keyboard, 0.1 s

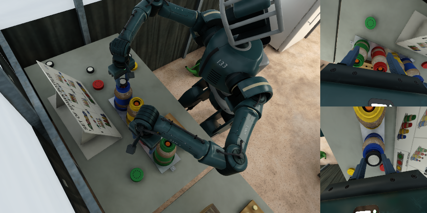R -82 790 611, 0 100 1, -71 1 -71, 43. L 26 755 293, 0 100 0, -74 0 68, 76. Base. Camera 996, 10 85 52, 99 -12 0

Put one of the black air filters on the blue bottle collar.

R> f5 x3
